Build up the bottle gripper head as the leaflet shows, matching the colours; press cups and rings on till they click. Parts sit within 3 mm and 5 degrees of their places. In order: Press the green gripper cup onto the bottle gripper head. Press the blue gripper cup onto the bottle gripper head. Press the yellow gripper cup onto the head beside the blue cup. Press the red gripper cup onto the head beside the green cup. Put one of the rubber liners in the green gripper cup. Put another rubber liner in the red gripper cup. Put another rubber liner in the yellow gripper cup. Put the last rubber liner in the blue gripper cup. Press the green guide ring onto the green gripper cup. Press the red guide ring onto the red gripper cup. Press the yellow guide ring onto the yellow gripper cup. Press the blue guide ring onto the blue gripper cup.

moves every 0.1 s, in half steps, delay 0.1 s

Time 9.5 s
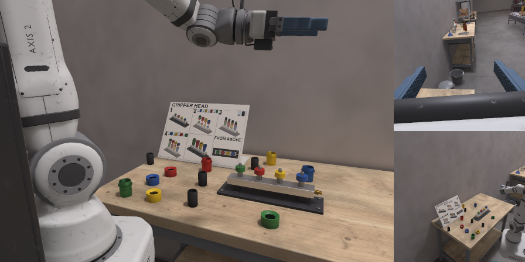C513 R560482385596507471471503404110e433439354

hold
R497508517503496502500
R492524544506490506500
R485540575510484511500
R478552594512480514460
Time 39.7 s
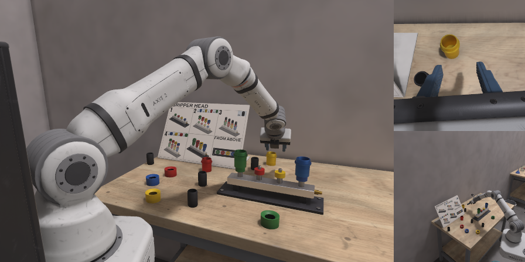C513 R580584515525570567594500465054e507493420

R502522583504516498500
R501516561504512498500
R501508533503508499500
hold
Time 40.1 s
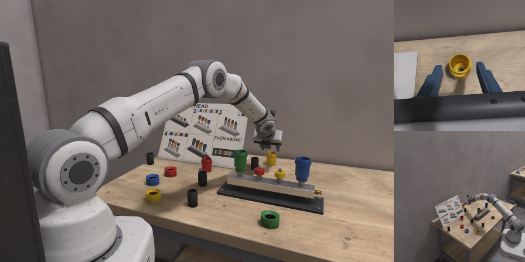C513 R580588531532568565590500456054e505506430

hold
hold
hold
R507508511
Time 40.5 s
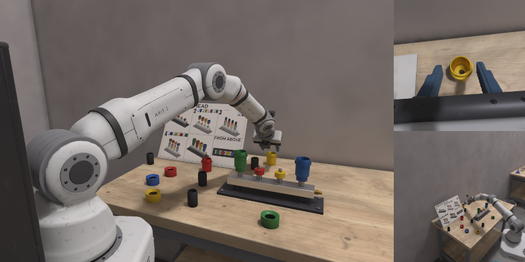C513 R580589531533568565589500455054e504508430

R514518523
R515532525
R509532517
R503518507
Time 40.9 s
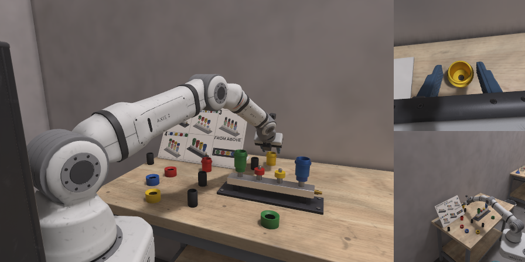C513 R582593535533569565589500455054e506515432

hold
hold
R500500500500500500477
hold
hold
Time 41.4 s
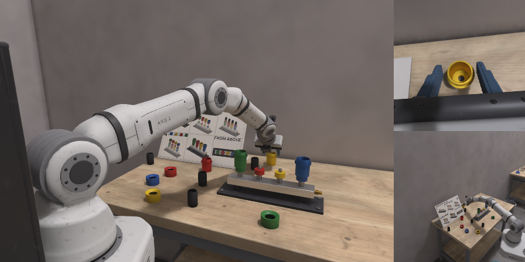C513 R582594535533568565589500455054e506518433

hold
hold
hold
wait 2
R498478485500494500500
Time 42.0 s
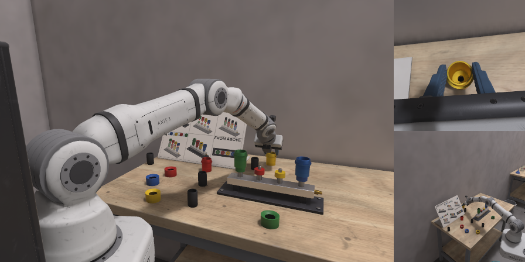C513 R582594536533568565589500455041e506518433

R493458465500488500500
R489440440500480500500
R483446420498474499500
R483452404500468500500
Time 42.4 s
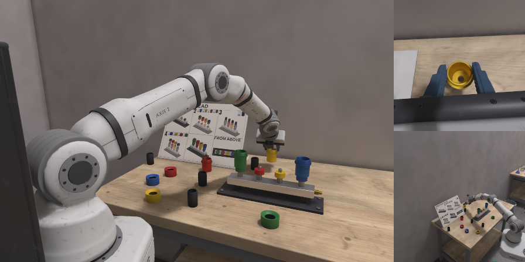C513 R581587527526568568593500464041e507508429

R479456394500466500500
R479458392499464502500
R477462391499464502500
R478464389499464502500
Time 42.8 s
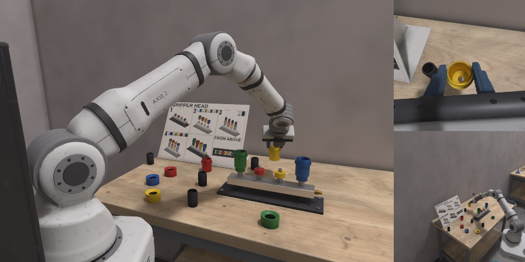C513 R577578507510568572599500486041e508491416

R477466386500464500500
R477464386498464499500
R477466386497464501500
R477466386499466502500
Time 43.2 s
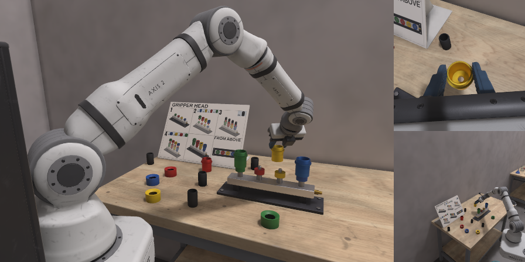C513 R573571485493568573600499510041e510481403

R478468389499468502500
R481470403499472502500
R485478424499478502500
R492488455499486502500
